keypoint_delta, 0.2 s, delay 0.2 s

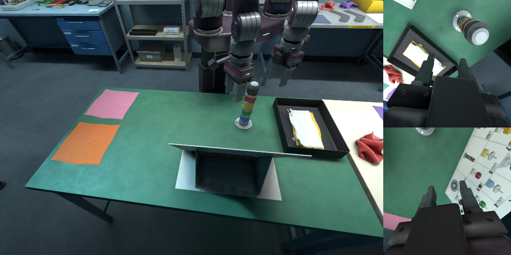R 138 403 504, 0 100 -1, 41 -1 -91, 50. L 325 406 590, 1 100 0, -42 1 91, 50. Base. Camera 1503, -3 76 65, 100 4 0

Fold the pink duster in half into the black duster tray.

R499500501501499500501499500 L499500501500499500500499500 B435408438
